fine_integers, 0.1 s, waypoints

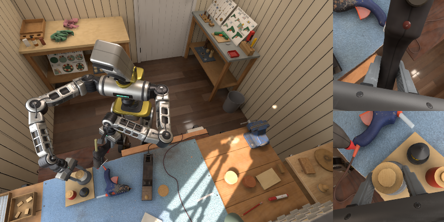R 535 -164 978, 7 54 -84, 99 -12 0, 51. L 369 -26 1089, 23 -12 -97, -45 -89 0, 28. Base. Camera 725 261 2030, -56 1 -83, -11 99 9
53536,-16436,97776,-20215,-17914,-6015,5130,36871,-2623,108902,29747,-7045,3818,2838,0,0,0

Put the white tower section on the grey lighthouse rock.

53535,-16455,97828,-20248,-17787,-6161,4132,36846,-2612,108955,29727,-7011,3892,0,4,3,-2
